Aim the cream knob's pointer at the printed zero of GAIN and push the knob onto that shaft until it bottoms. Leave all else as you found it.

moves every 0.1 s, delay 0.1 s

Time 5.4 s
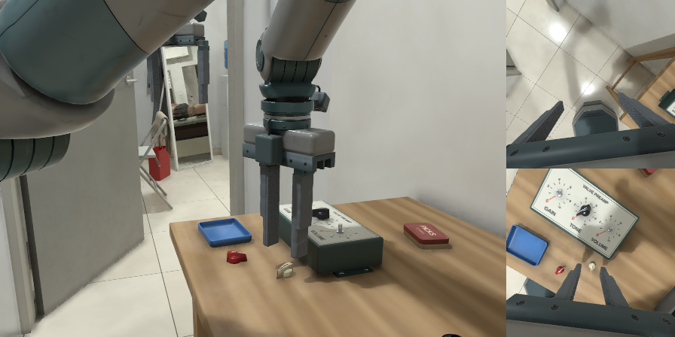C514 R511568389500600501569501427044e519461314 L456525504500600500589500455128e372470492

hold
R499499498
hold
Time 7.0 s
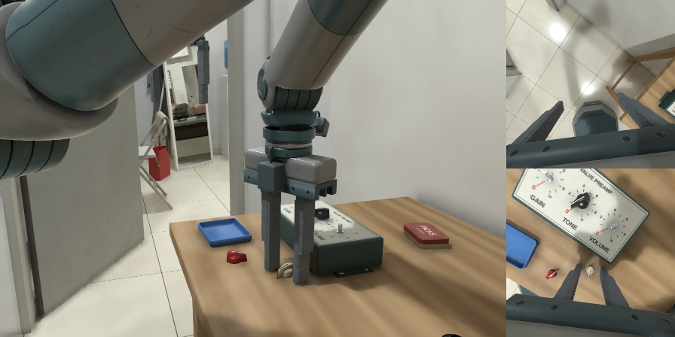C514 R512577388500600500570500429044e523466317 L456525504500600500589500455128e372470492

R499499500500500500470
hold
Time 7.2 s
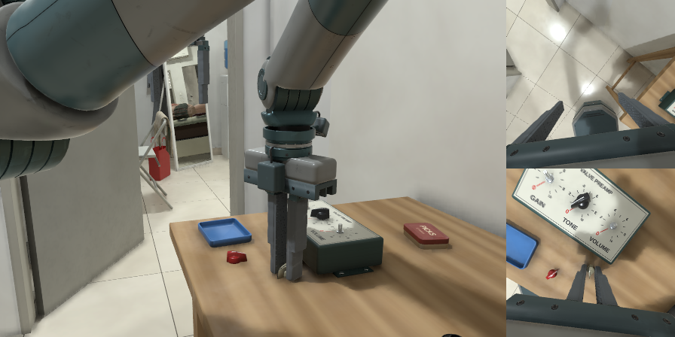C514 R512577389500600500570500429019e523466317 L456525504500600500589500455128e372470492

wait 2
R499488499
R499476500500501499500e490485495
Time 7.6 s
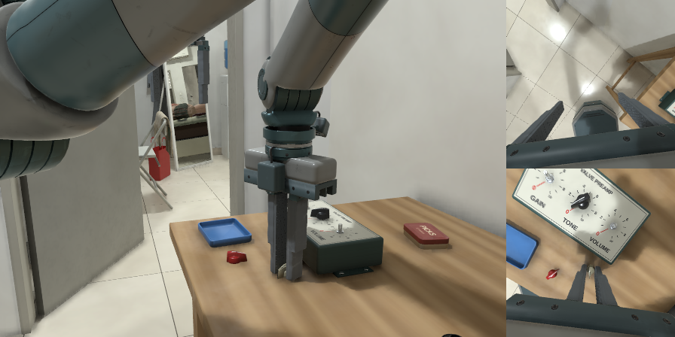C514 R512577389500600500570500429019e523466317 L456525504500600500589500455128e372470492

R500464502500507499500e484477495
R500459506500513500500e482474499
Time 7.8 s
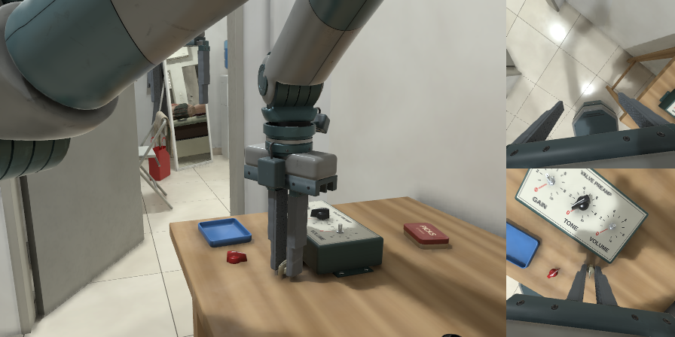C514 R512575389500600500570500428019e522464316 L456525504500600500589500455128e372470492

R503460513500519500500
R505465521500522500500
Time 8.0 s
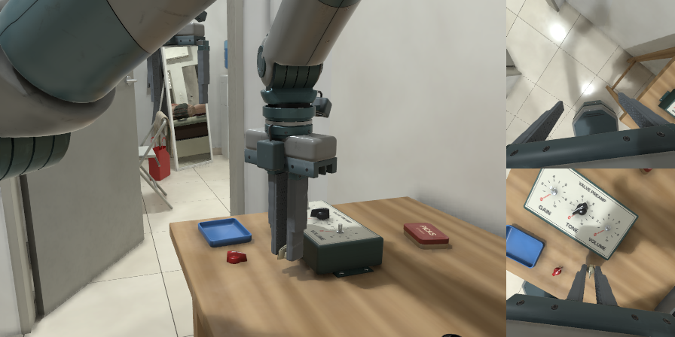C514 R512569389500600500566500425019e519460315 L456525504500600500589500455128e372470492

R508473529500524500500
R509480535500525500500
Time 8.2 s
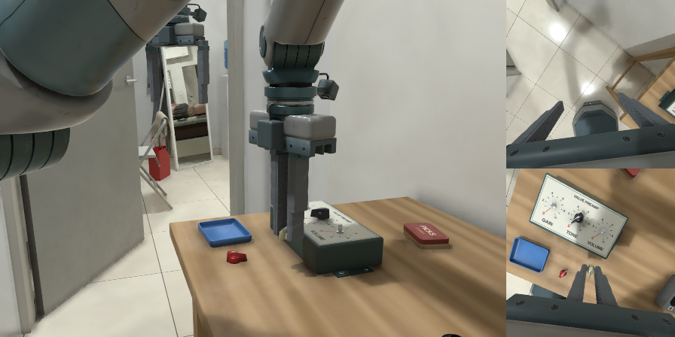C514 R513563392500600500556500417019e516456317 L456525504500600500589500455128e372470492

R510485538501525500500
R510489540501525500500
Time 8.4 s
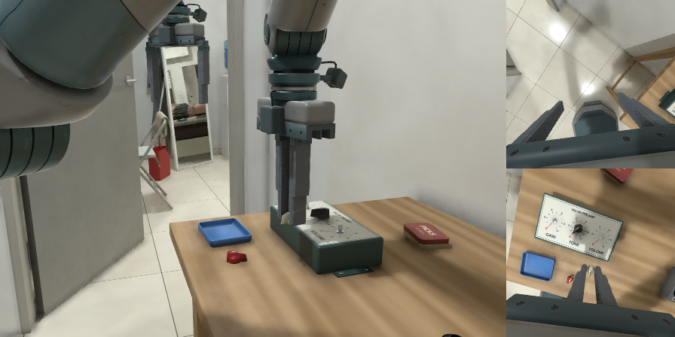C514 R515559397500600499544499410019e515452322 L456525504500600500589500455128e372470492

R510493541501524500500
R511495541501524500500e508498541
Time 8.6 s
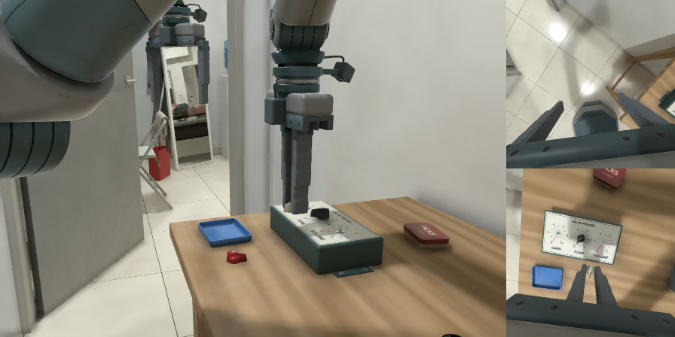C514 R516557404500600499531499405019e515449329 L456525504500600500589500455128e373470492

R511497541501524500500e511505539
R511499541501525499500e515512535
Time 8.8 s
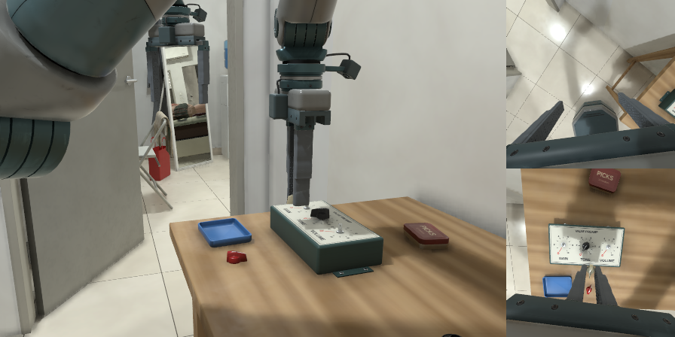C514 R518557410500600499519499402019e515447336 L456525504500600500589500455128e372470492

R511501541501525499500e514512537
R511503540501524499500e514515536
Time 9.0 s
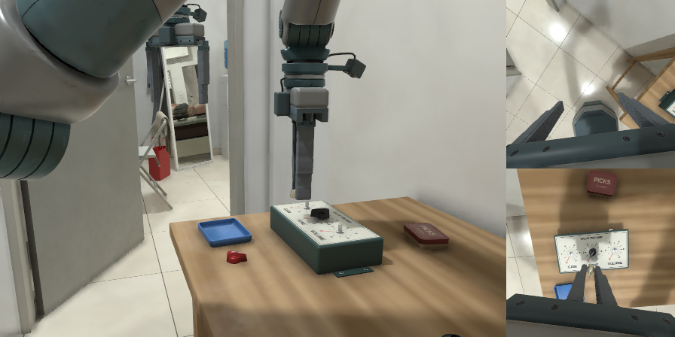C514 R520556417500600499505499400019e517449342 L456525504500600500589500455128e372470492

R509506533501519500500e511513532
R506509525501514500500e508510526
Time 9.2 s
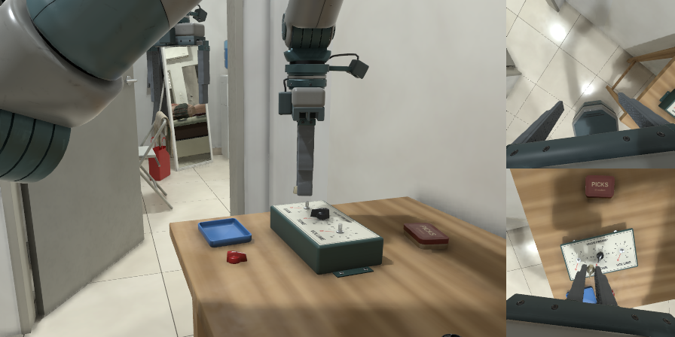C514 R522557423500600499491499400019e519451348 L456525504500600500589500455128e372470492

R503507515
hold
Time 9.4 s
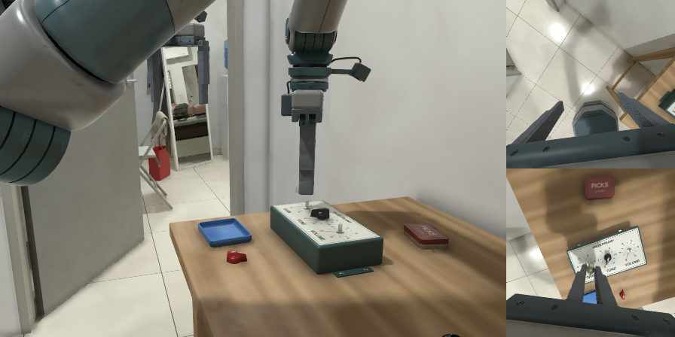C514 R524558428500600499482499402019e521452352 L456525505500600500589500455128e372470492

hold
hold
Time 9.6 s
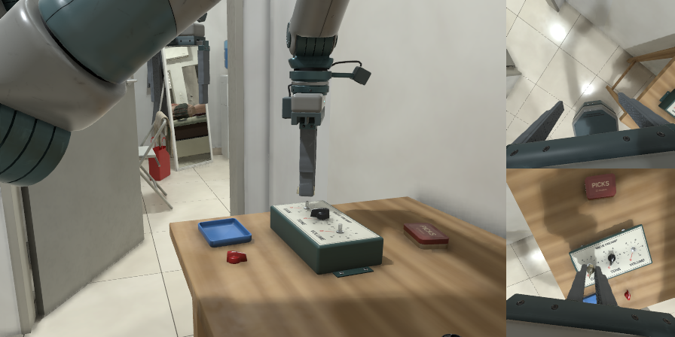C514 R524559430500600500479500402019e521453354 L456525504500600500589500455128e372470492

hold
R499503499
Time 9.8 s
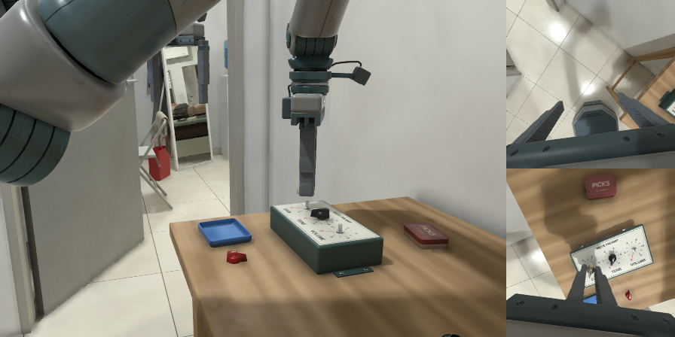C514 R524560430500600500479500402019e521453354 L456525504500600500589500455128e372470492

R499506499
R499507499
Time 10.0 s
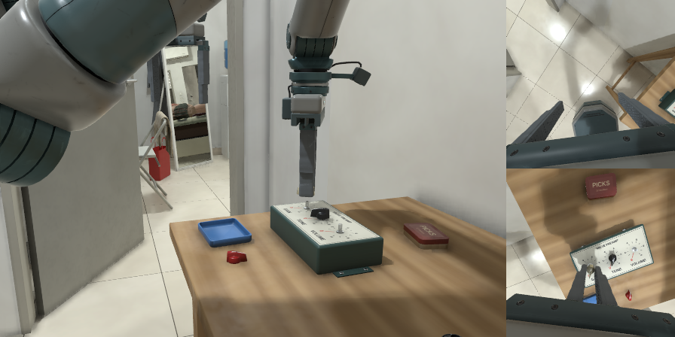C514 R524560430500600500479500402019e521453354 L456525504500600500589500455128e372470492

R499506499
R499505500
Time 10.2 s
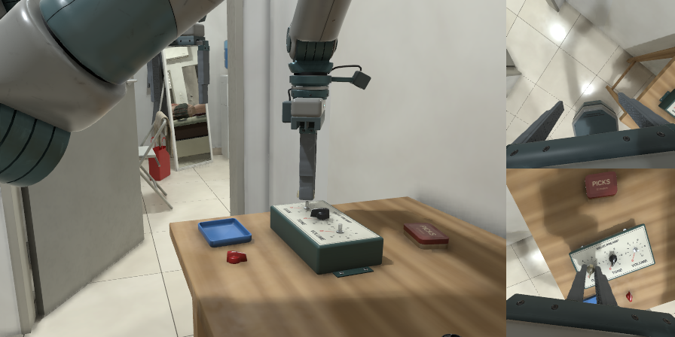C514 R524561430500600500479500402019e522453355 L456525504500600500589500455128e372470492

R499505500
R499505500
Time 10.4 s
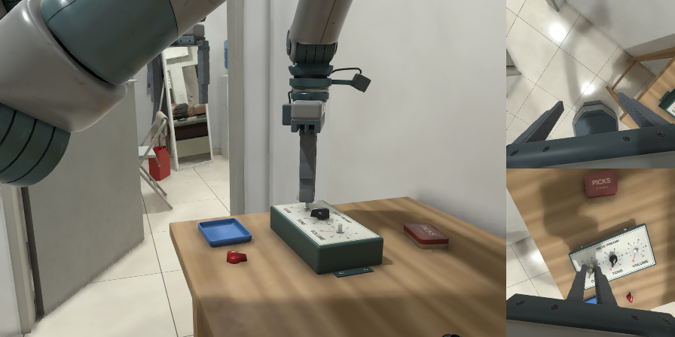C514 R524563430500600500479500402019e522454355 L456525504500600500589500455128e372470492

R499506500
R499508499
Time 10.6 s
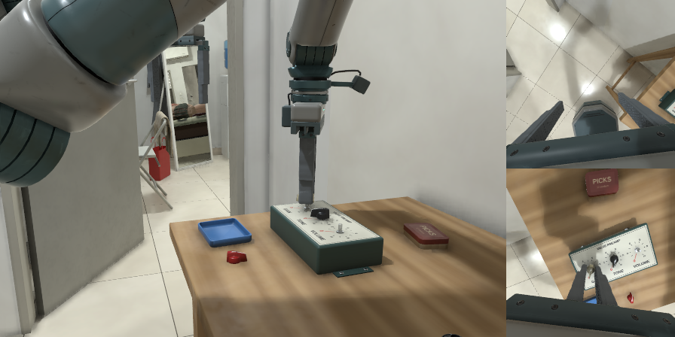C514 R524563430500600500479500402019e522454355 L456525504500600500589500455128e372470492

R499510499
R499513499
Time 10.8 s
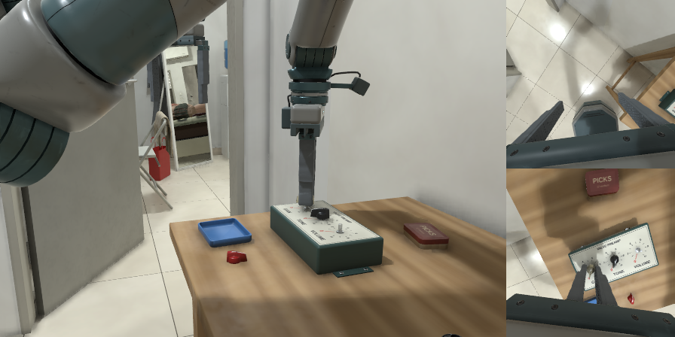C514 R524564430500600500479500402019e522454356 L456525504500600500589500455128e372470492

R499515499
hold
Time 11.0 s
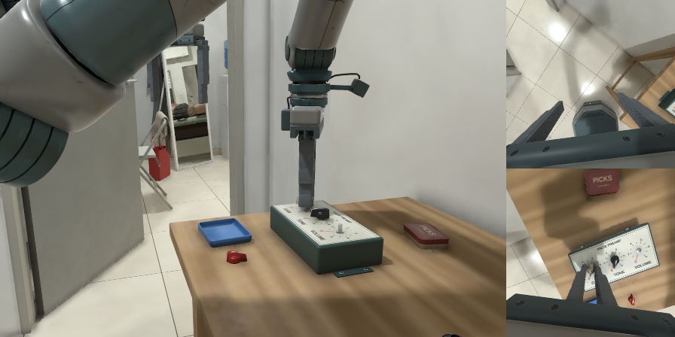C514 R524565430501600500479501402020e522454356 L456525504500600500589500455128e373470492

hold
R500507499
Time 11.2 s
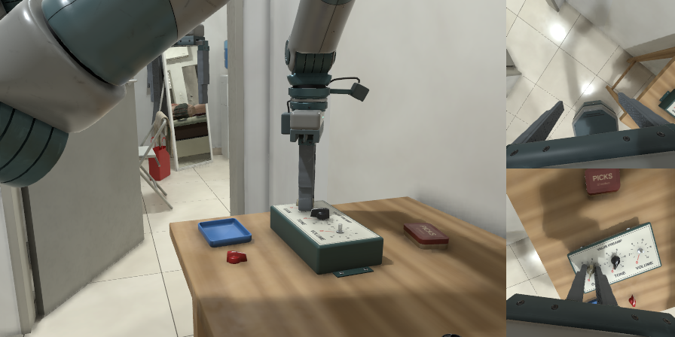C514 R524566430500600500479500402020e523455357 L456525504500600500589500455128e373470492

hold
hold
R500502499
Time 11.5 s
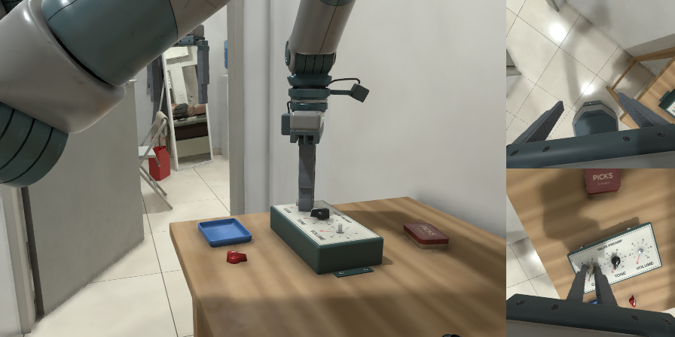C514 R524567430500600500479500402019e523455357 L456525504500600500589500455128e373470492

R499498499
hold
R499497499
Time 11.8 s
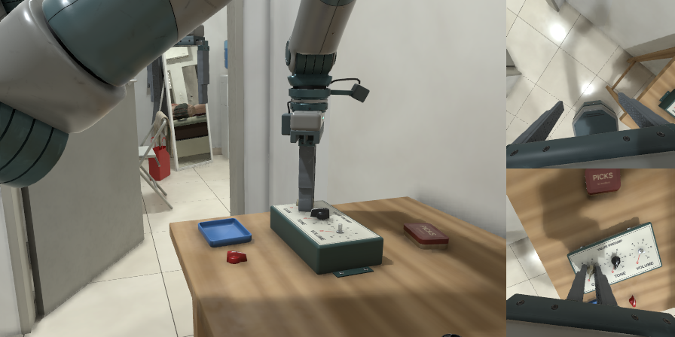C514 R524567430500600500479500402019e523455357 L456525504500600500589500455128e373470492

hold
hold
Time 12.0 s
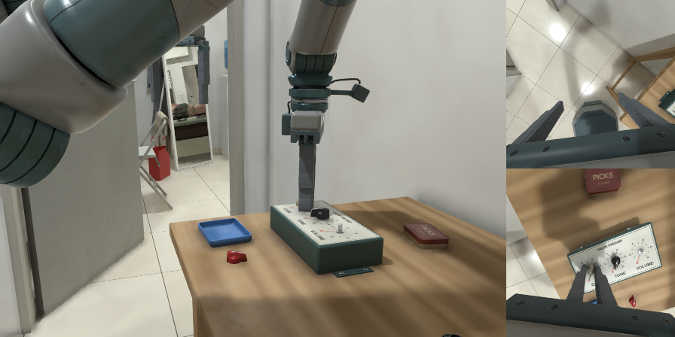C514 R524567430500600500479500402019e523455357 L456525505500600500589500455128e373470492

R499497499500501500519
L498499499
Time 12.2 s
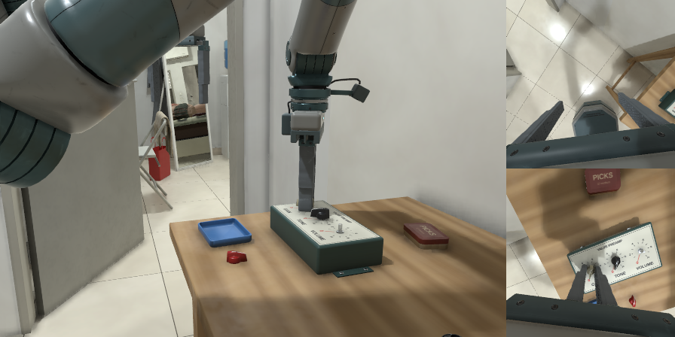C514 R524567430500600500479500402019e523455357 L456525505500600500589500455128e372470492

hold
hold
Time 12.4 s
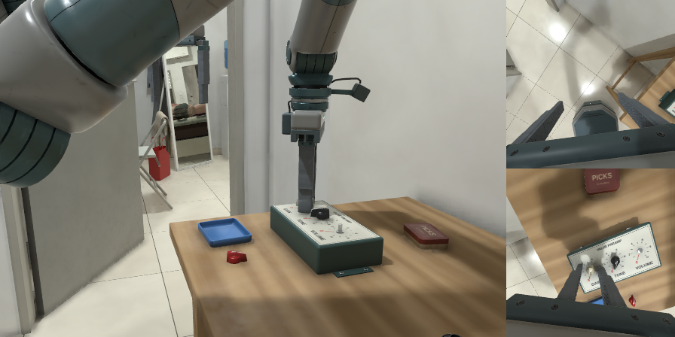C514 R524566430500600500479500402038e523455356 L456525504500600500589500455128e372470492

R499497500
R499489500
